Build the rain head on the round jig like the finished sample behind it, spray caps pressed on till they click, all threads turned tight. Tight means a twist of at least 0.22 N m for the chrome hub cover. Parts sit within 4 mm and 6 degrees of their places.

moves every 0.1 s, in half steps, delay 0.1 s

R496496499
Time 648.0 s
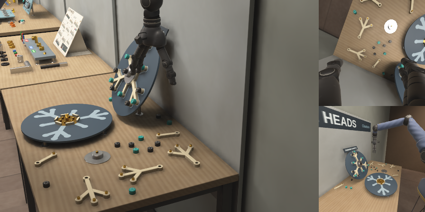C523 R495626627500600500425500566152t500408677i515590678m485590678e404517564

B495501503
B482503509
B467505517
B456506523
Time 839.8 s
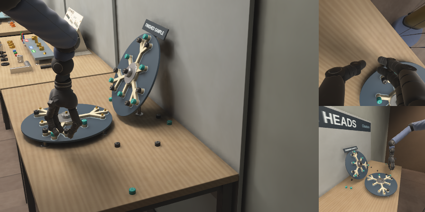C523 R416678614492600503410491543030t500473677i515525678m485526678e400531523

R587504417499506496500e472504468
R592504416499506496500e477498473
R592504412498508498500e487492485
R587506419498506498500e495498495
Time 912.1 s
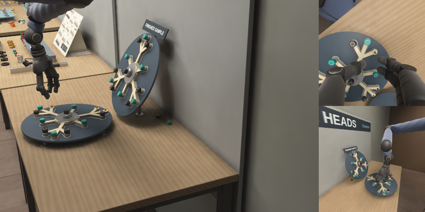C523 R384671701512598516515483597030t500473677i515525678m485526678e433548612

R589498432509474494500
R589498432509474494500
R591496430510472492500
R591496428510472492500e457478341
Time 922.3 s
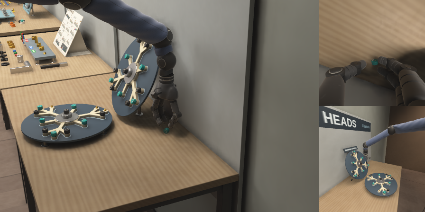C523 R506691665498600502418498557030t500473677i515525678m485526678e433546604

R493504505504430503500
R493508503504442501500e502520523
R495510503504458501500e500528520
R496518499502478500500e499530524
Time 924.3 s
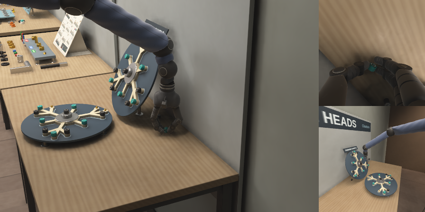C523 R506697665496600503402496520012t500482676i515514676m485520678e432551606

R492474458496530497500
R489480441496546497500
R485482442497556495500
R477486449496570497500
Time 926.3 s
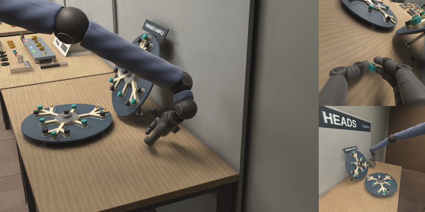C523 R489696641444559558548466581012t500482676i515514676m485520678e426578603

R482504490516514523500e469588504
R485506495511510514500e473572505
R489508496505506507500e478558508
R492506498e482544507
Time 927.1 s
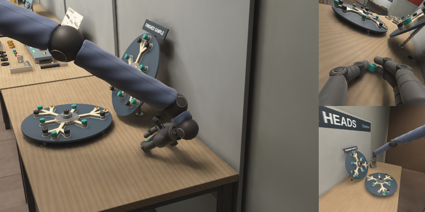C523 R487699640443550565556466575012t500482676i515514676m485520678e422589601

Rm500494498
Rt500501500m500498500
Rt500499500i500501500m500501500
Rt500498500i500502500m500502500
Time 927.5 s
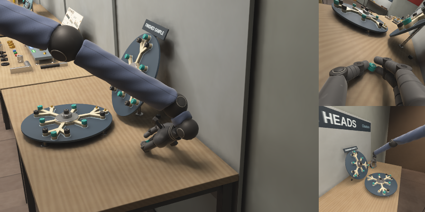C523 R487699640443550565556466575013t500481676i515514676m485520678e422589601

Rt500497500i500504500m500504500
Rt500496500i500505500m500505500
Rt500495500i500507501
Rt500495500i500507501m500502500
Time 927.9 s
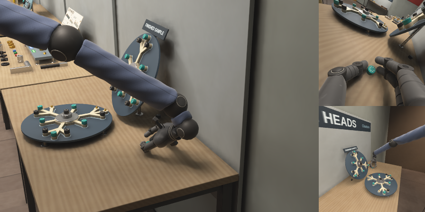C523 R487699640443550565556466575023t500477676i515520677m485525678e422589601

Rt500495501i500506502
Rt500495501
Rt500495501
R494482501t500494501
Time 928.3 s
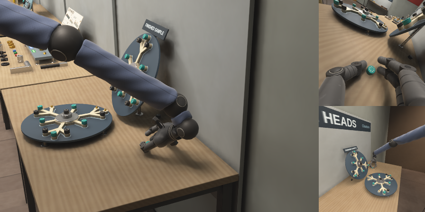C523 R487699640443550565556466575027t500475676i515525678m485525678e422589601

R494466501
R494454499498500498500t500498501
R494452501495500495500t500502500
R496464501485498485500e516440481
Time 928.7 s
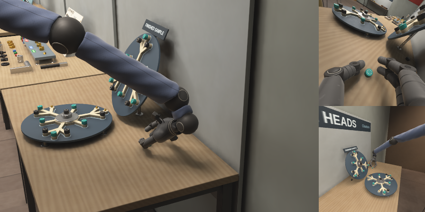C523 R487692640444552564556466576032t500471677i515525678m485525678e426577594

R495478503476498475500e515432464
R491488502471496470500e508440451
R490492498467496469500
R492492500467496471500
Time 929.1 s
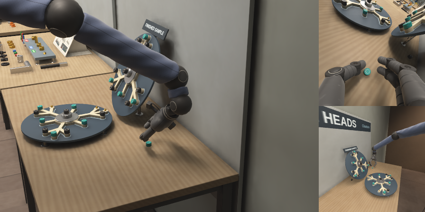C523 R487690640457576549547473584030t500472677i515525678m485525678e427561579

R493492503467496469500
R493492505464494465500
R493490505461494460500
R493490507459496459500
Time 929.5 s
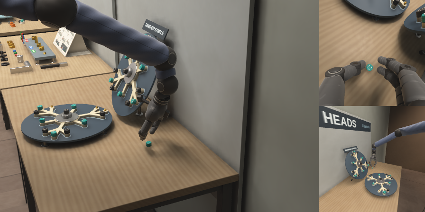C523 R487690640474593528539483591030t500472677i515525678m485525678e425551567

R493494505459496461500
R495494505464496465500
R495496503474496475500
R496496499485498485500
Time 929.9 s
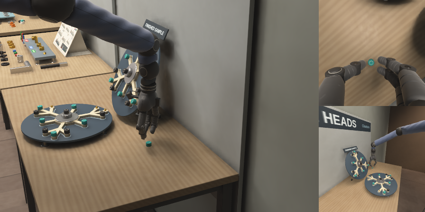C523 R487689641498600502534499594030t500472677i515525678m485525678e425549567

hold
hold
hold
hold
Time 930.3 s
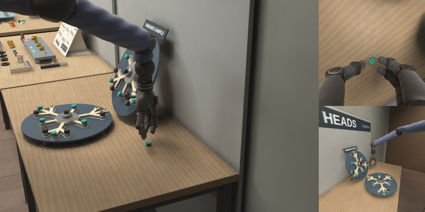C523 R487689641500600501534499594030t500472677i515525678m485525678e425549567

hold
R496496501
R497496504
hold
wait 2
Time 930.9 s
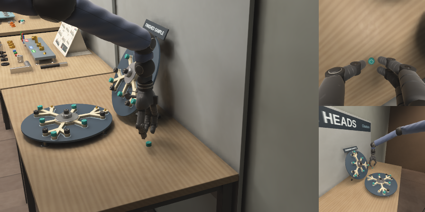C523 R487689641500600501534499594030t500472677i515525678m485525678e425549567

R501514496502500498500
R505530493505500497500e504508513
R505538493e505516517
R504536499503500496500e504518519
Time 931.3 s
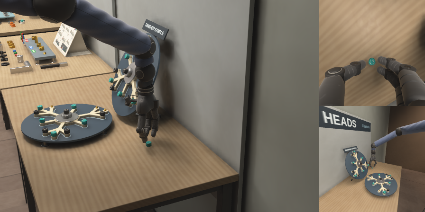C523 R488695640501600503534497594030t500472677i515525678m485525678e425550569

R500532500
R498522500
R496512499
hold
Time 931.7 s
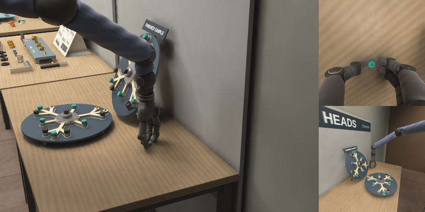C523 R489700640502600503534497594029t500473676i515525678m485525678e426552570

hold
Rt500503501i500495500m500495500
hold
Ri500494500m500495500
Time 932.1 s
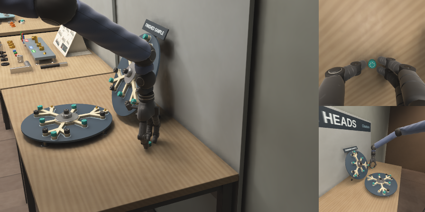C523 R488700640501600502534498594024t500475676i515521678m485522678e426552571

Rt500504501i500494500m500495500
Rt500504500i500495500m500495500
Rt500505500i500494500m500495500
Rt500505500i500494500m500495500
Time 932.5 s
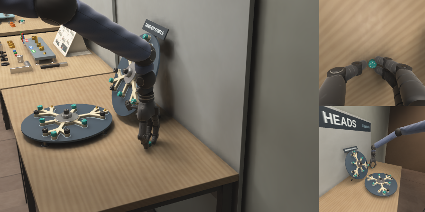C523 R488700640501600502534498594018t500476677i515516678m485517678e426552571

Ri500494500m500495500
Rt500505500i500494500m500495500
Rt500501500i500499500m500495500
Rt500506498i500495498m500496498
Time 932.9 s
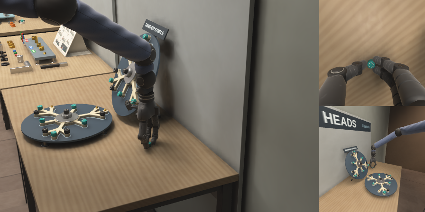C523 R488699640501600502534498594013t500476677i515511679m485512679e426552571

Rt500517493i500487494m500489494
Rt500528488i500480490m500482491
Rt500531486i500479489m500480490
hold
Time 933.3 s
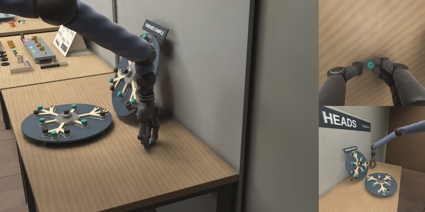C523 R488700640501600502534498594008t500479676i515508677m485511677e426552571

hold
R497504504t500528487m500480490
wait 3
R495490503
R495468503
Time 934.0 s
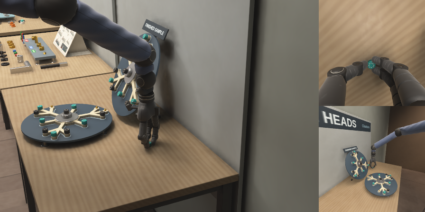C523 R488699640502600502534497594008t500479675i515509677m485511677e426552571

R479442504502494500500
R448422506502486500500
R413424518502478500500
R391440528502472500500
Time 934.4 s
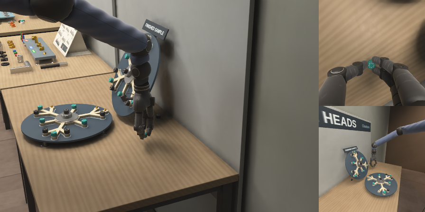C523 R479686642502600504525496597008t500479675i515509677m485511677e422546560

R389458546502468502500
R396468565500466502500e504494509
R410472588500464502500e517496540
R425472604502464502500
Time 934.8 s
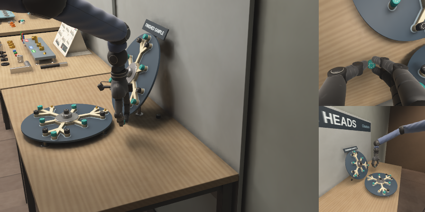C523 R458679656501600505501495600008t500479675i515509677m485511677e423544561

R438474610502468502500
R443478615502468502500
R447478616502468502500
R449476618502468500500
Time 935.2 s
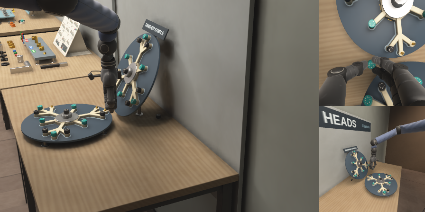C523 R446674680499600506477494597008t500479675i515509677m485511677e428546577

R453482607502472500500e519506591
R457490594502474500500e516500587
R469502565502482500500e510506565
R481516537502490500500
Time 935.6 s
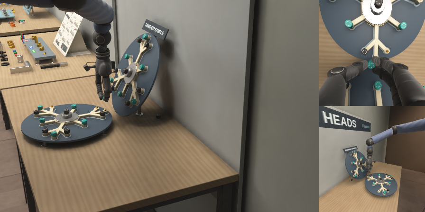C523 R438673699498600506460494591008t500479675i515509677m485511677e432547594

R491516515502496500500
R495508503
R496500501
hold
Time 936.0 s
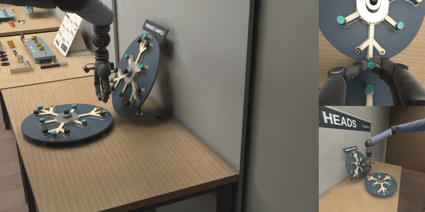C523 R437676702497600507458493590008t500479675i515509677m485511677e432548596

hold
hold
hold
hold
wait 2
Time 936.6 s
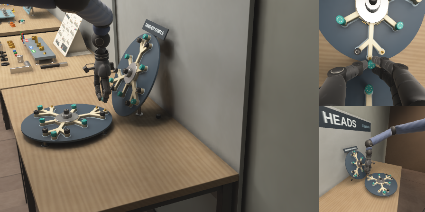C523 R437676702497600507458493591008t500479675i515509677m485511677e432548596

R498498498
hold
hold
hold
R498512500
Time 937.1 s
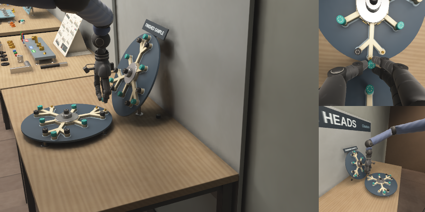C523 R437676701497600507458493591008t500479675i515509677m485511677e432548596

R500528498
R500536498
R500532500
R498530500
